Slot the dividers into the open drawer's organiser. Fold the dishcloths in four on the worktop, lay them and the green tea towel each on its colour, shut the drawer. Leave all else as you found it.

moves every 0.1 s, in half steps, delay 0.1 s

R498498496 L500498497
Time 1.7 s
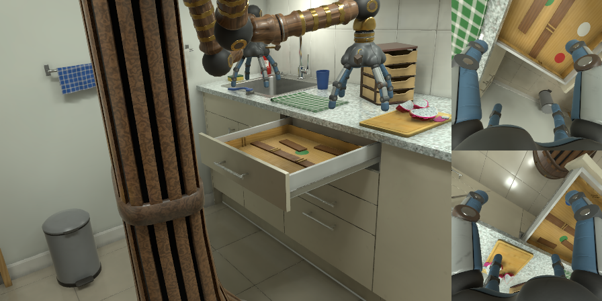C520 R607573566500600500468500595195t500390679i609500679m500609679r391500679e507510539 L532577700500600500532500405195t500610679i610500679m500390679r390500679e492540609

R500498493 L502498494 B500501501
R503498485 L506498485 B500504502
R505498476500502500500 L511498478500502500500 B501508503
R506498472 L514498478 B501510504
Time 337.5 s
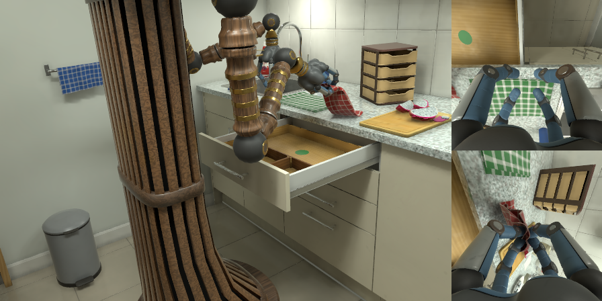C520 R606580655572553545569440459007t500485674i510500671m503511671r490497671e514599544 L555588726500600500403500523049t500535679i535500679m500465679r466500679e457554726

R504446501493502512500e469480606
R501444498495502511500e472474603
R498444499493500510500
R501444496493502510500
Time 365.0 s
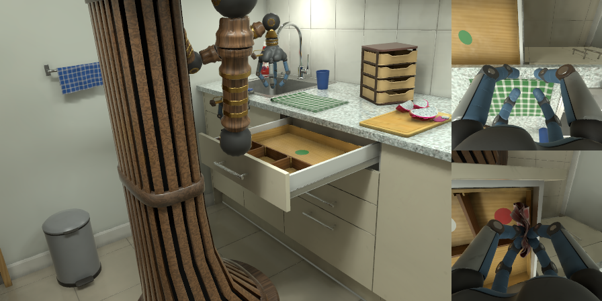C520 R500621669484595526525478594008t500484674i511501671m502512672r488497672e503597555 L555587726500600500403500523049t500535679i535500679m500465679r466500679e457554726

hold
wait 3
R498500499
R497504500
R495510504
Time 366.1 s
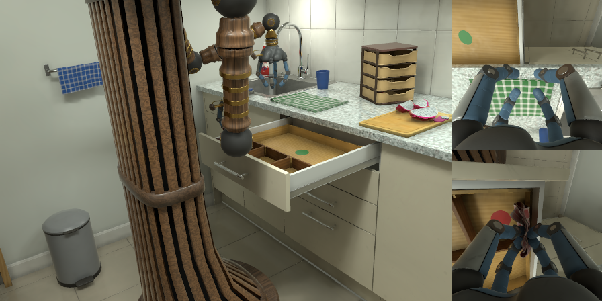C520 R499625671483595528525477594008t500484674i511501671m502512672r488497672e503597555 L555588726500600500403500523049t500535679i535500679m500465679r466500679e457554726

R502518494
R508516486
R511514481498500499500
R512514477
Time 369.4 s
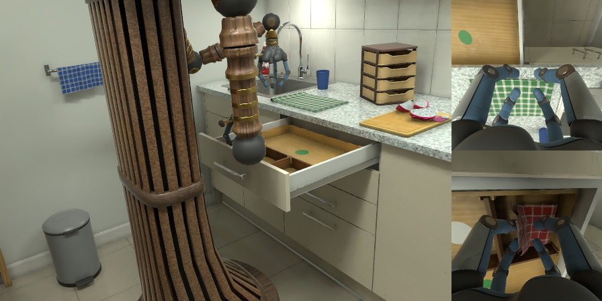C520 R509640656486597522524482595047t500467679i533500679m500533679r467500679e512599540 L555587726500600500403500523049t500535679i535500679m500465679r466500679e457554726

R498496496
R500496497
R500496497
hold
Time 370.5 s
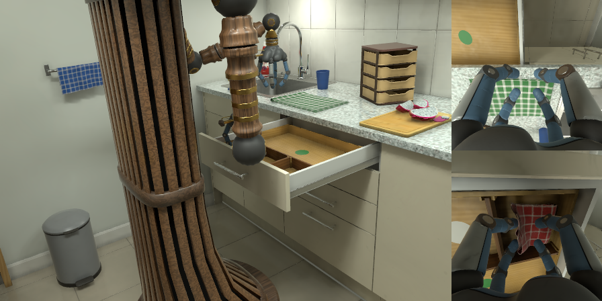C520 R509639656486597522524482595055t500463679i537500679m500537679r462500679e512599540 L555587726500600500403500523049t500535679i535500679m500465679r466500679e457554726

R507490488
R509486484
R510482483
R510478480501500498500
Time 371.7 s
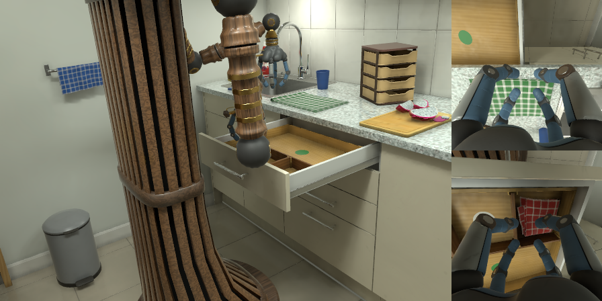C520 R515626646487597522524481595055t500463679i537500679m500537679r462500679e515599534 L555588726500600500403500523049t500535679i535500679m500465679r466500679e457554726

R508472489
R508472489
R507474490
R506476492
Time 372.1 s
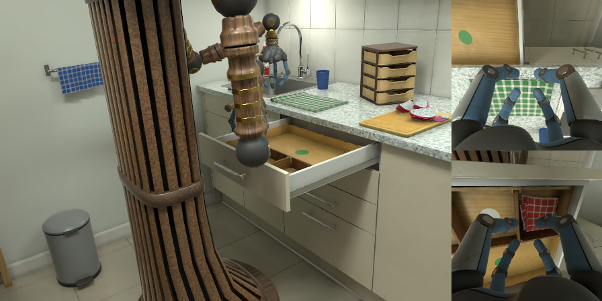C520 R517621644487597522524481595055t500463679i537500679m500537679r462500679e515599535 L555588726500600500403500523049t500535679i535500679m500465679r466500679e457554726

R504482495
R501490496
hold
R500498497
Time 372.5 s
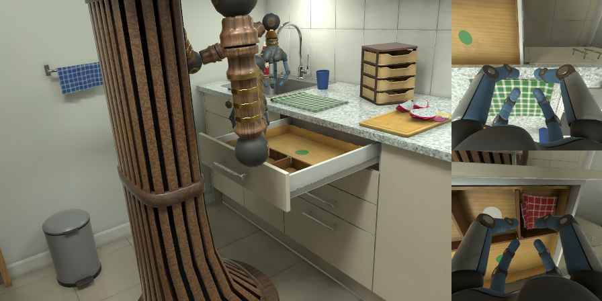C520 R517618643487597522524482595055t500463679i537500679m500537679r462500679e515599537 L555587726500600500403500523049t500535679i535500679m500465679r466500679e457554726

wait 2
R502494497t500494500i506500500m500506500r494500500 L499498494t500505500i505500500m500495500r495500500e499494504
R508490496501502498500t500492500i508500500m500508500r492500500 L500498493501500498500t500511500i511500500m500489500r489500500e496488509
R516484492502502497500t500493500i507500500 L503498490504500495500e490488510
R522480487504500495500 L505500484503500492500r493500500e487492508
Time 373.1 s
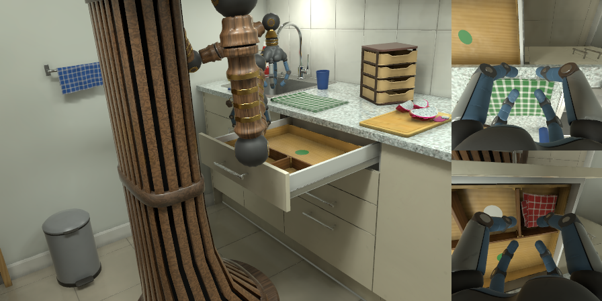C520 R519616643488597523525481595067t500456679i543500679m500543679r457500679e514599537 L555587725501600500403501523064t500542679i541500679m500459679r459500679e457553727

R531472485505500494500 L505500479504500491500e484496505
R536466484504502491500 L508500476504502488500e483498503
R528474488503502492500 L506500482503502490500e484498501
R518484493 L502498487502500494500e490498503
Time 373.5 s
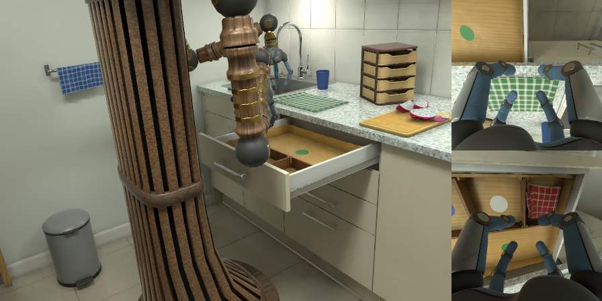C520 R526610640493596526524476594072t500454679i545500679m500545679r455500679e515599536 L557588721509600504403508524071t500545679i545500679m500455679r454500679e452551728

R512490494502500497500 L502498491502500497500e495496504
R510490493e510500497 L502500491502500497500e495496504
R512490491502500497500e517498497 L502498491501500496500e493496502
R512490494502502497500e520500500 L503498490501500496500e493496502
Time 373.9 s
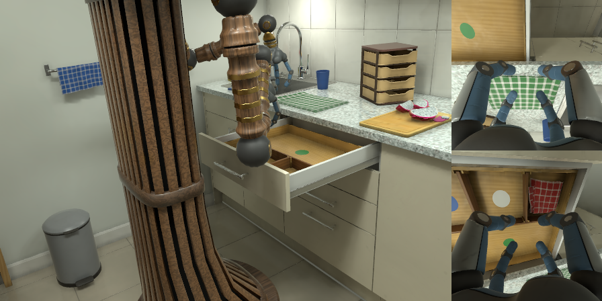C520 R529607639495596527523475594072t500454679i546500679m500545679r455500679e517599535 L557588720512599505403511524071t500545679i545500679m500455679r454500679e451551729

R512490494502502497500e520498500 L501498488502500497500e495496504
R512490494e521498498 L500500490502500497500e493496502
R522484491504500495500e522496497 L502500487503502492500e489492505
R538474486504502491500e519498494 L507500478504502488500e485494504
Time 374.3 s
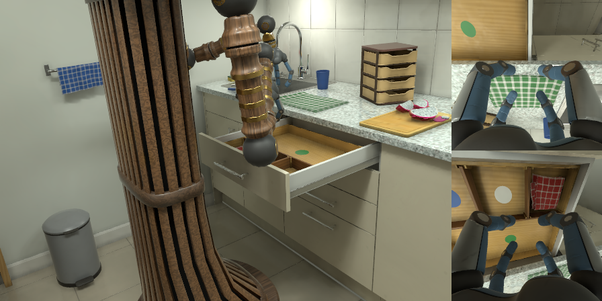C520 R532605639497596528524473593072t500454679i546500679m500545679r455500679e521598535 L558588718515599506404513524071t500545679i545500679m500455679r454500679e450550729

R553470482507502488500e515498493 L510500470506500485500e484506495
R559472481507502488500e508500493 L511502468507500483500
R560476482507502488500e498500493 L509502467507502483500
R559482484508502486500e495500486 L508502469507502483500
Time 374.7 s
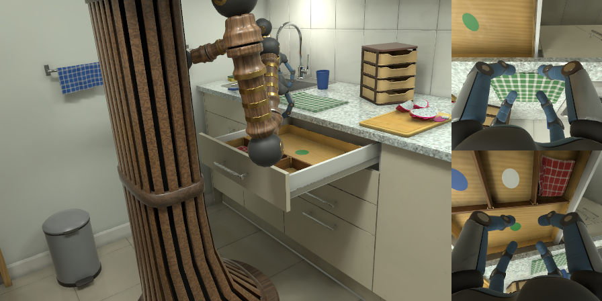C520 R546599635507594533522466592072t500454679i546500679m500545679r455500679e524598532 L561589712528595511406524526071t500545679i545500679m500455679r454500679e445552728

R558486485509502482500e497500480 L511502468507502483500
R559490484507502480500e497500478 L510502470507502483500
R562490483507502480500e495500476 L511502468507500483500
R562488486509502482500e501498471 L509504467507500483500
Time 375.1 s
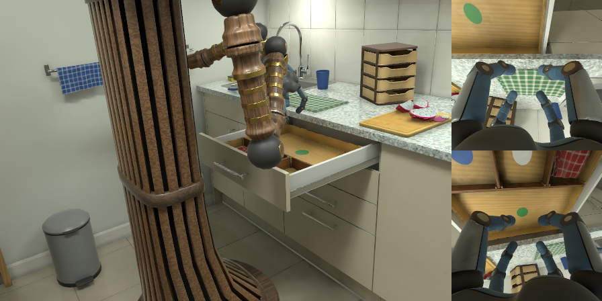C520 R559596632520590538518459589072t500454679i546500679m500545679r455500679e524598527 L564590706540590516410534528071t500545679i545500679m500455679r454500679e441558723

R562490486510500480500e513496465 L508504469507502483500
R562492486508500479500e521494461 L511504468507502483500
R565492486507502480500e521492461 L511502468507500483500
R567492487509502482500e521490461 L511502468507500483500
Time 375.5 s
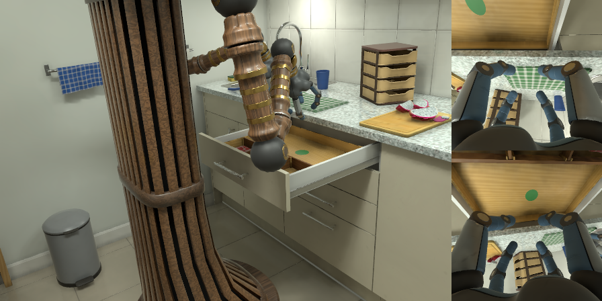C520 R572594630531585542512452587072t500454679i546500679m500545679r455500679e526597521 L566591700549585520415542531071t500545679i545500679m500455679r454500679e438562720

R567494490510502480500e521490458 L510504470509502484500
R567494490510502480500e518490459 L510504470507502483500
R568494488509502482500e517488460 L509502467507502483500
R570496489509500482500 L508502469507502483500
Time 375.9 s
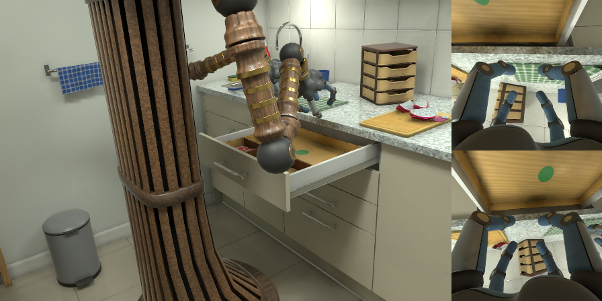C520 R590593628544576547505445584072t500454679i546500679m500545679r455500679e531594511 L569591693561575525422552535071t500545679i545500679m500454679r454500679e434567714

R568498492509500482500 L508504472506500485500
R562498493509502482500 L509504474505500486500
R552498493507502483500 L508502476507502488500
R541500495507500488500 L504502481505502489500
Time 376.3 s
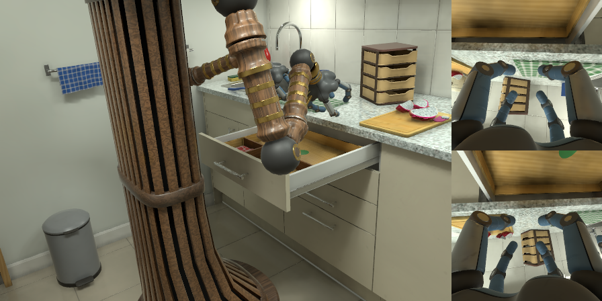C520 R602592627553568550499441581072t500454679i546500679m500545679r455500679e532593506 L571592688568568527427558537071t500545679i545500679m500454679r454500679e432570710

R531498495504500491500e508494486 L503500485503500492500
R521498495e508496493 L503498490501500496500
R511500498502500497500e504498498 L500500493
L498500499501500498500
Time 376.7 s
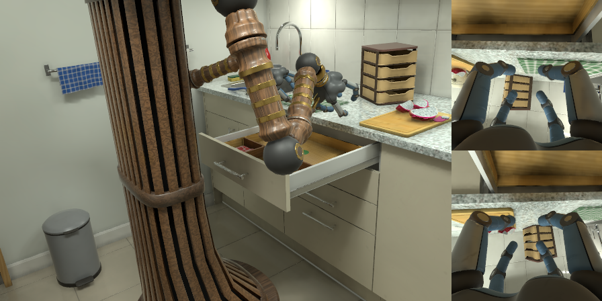C520 R609592626556564552496440580072t500454679i546500679m500545679r455500679e534592503 L572592686571564528430560539071t500545679i545500679m500454679r454500679e430572708

hold
hold
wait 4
R498500499
hold
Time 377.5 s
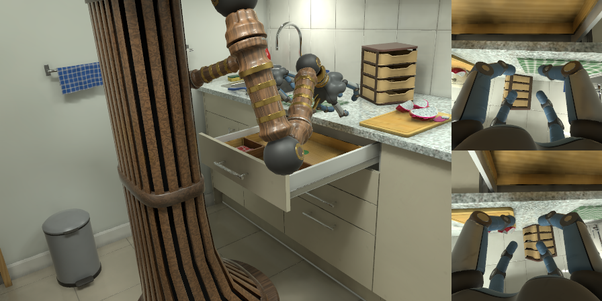C520 R609592627557564552495439579072t500454679i546500679m500545679r455500679e534591502 L572592686572564529431561539071t500545679i545500679m500454679r454500679e430572708

hold
hold
B499505507
B497515520
B494527535
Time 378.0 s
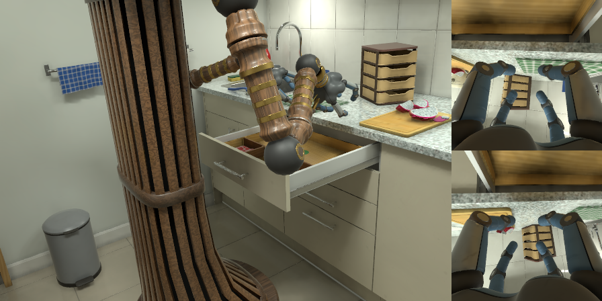C520 R608593629556564553494439579072t500454679i546500679m500545679r455500679e534591503 L570592688571564530430560538071t500545679i545500679m500454679r454500679e428572708

B491537548
B489545558
B487550566
L498498496 B486553570
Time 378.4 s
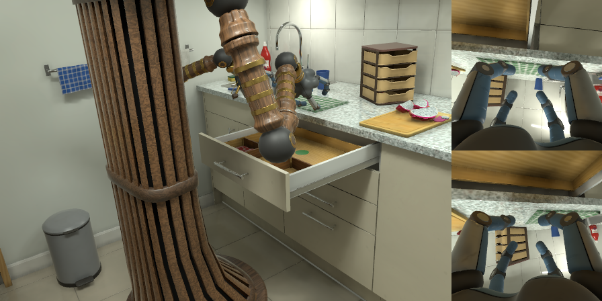C520 R584592664547564561482439577072t500454679i546500679m500545679r455500679e532592525 L538592716566564541425560527071t500545679i545500679m500454679r454500679e399572713

B486553571
B487551569
B488546563
B490539554
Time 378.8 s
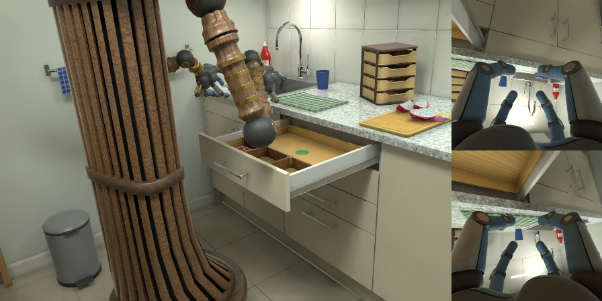C520 R544592704533564570466439572072t500454679i546500679m500545679r455500679e523591557 L488592745556563553421561510071t500545679i545500679m500454679r454500679e353572712

B493531542
B495521528
B498509513
B500502506
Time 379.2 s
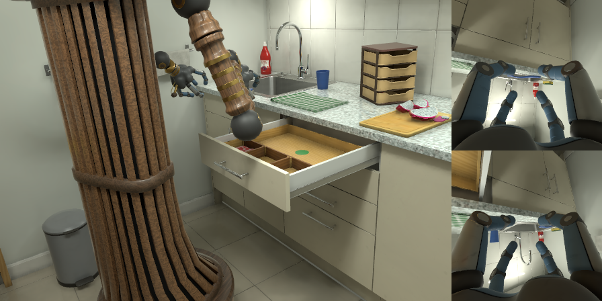C520 R520592721526564573458439568072t500454679i546500679m500545679r455500679e514591575 L459592756550563559421561502071t500545679i545500679m500454679r454500679e326572707

B503500510
B504502519
B506504529
B507506538
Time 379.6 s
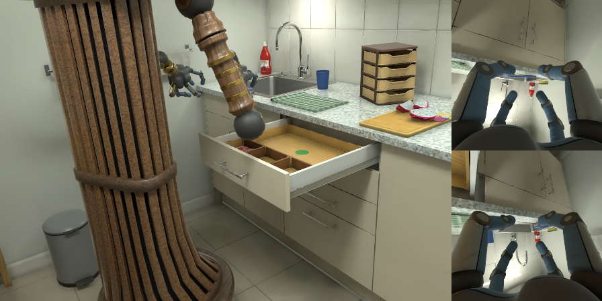C520 R517593726522564574456439566072t500454679i546500679m500545679r455500679e515591580 L455592758547564561420560498071t500545679i545500679m500454679r454500679e322572705

B508507545
B509507552
B511508559
B512508565
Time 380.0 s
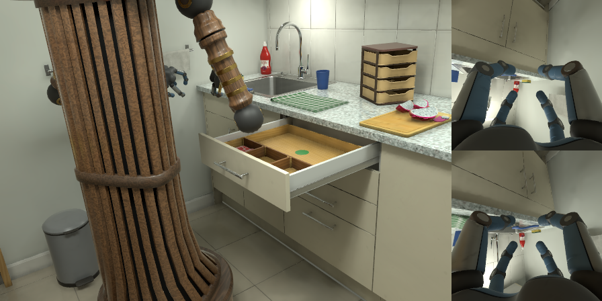C520 R493592748509564577445439557072t500454679i546500679m500545679r455500679e517591604 L426592768536563569422561485071t500545679i545500679m500454679r454500679e304572692

B512509570
B513510574
B514511578
B514511580
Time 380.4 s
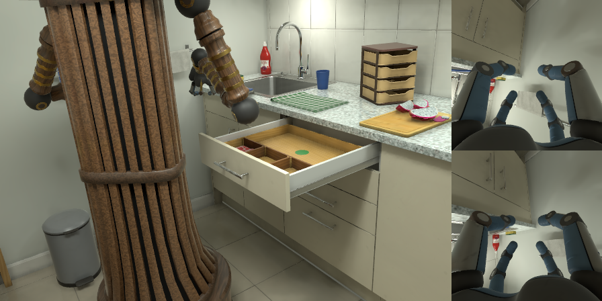C520 R463592766494564577435439545072t500454679i546500679m500545679r455500679e515591626 L394592774522564574426561470071t500545679i545500679m500454679r454500679e291572678

B514511581
B515511580
B514511580
B514510578
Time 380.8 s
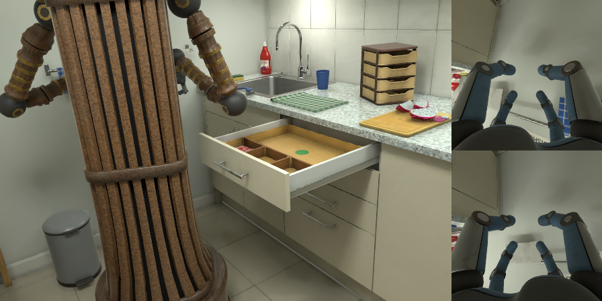C520 R420592781475564573426439528072t500454679i546500679m500545679r455500679e505591658 L351592771503564577436561453071t500545679i545500679m500454679r454500679e275572653

B513510575
B513509570
B512509565
B511508560
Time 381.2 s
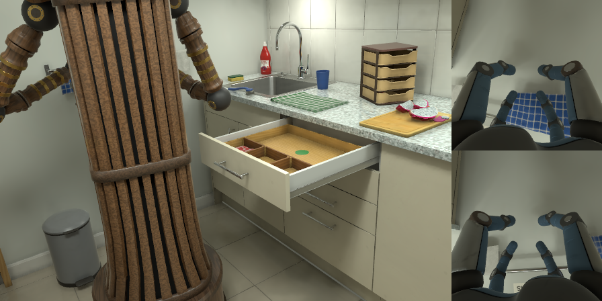C520 R375592785458564565421439509072t500454679i546500679m500545679r455500679e485591689 L311592758484564576450561438071t500545679i545500679m500454679r454500679e265572621

B509507554
B508506546
B507505538
B505504530
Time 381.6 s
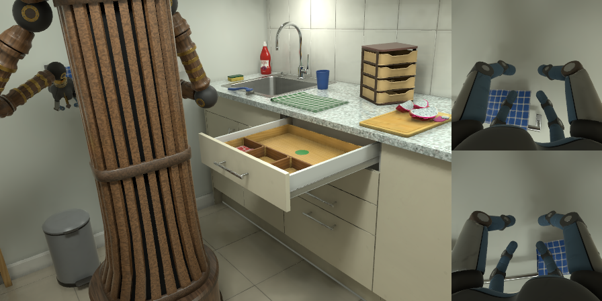C520 R351592782450564559421439498072t500454679i546500679m500545679r455500679e474591701 L291592747474563573458561432071t500545679i545500679m500454679r454500679e264572607

B504502521
B502501512
hold
hold
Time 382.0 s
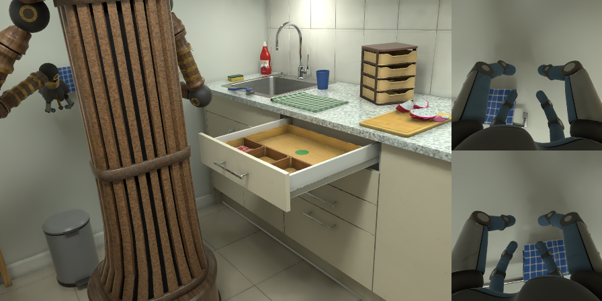C520 R341592780447564556421439494072t500454679i546500679m500545679r455500679e467591707 L283592742470564571462561430071t500545679i545500679m500454679r454500679e264572599

hold
hold
hold
hold
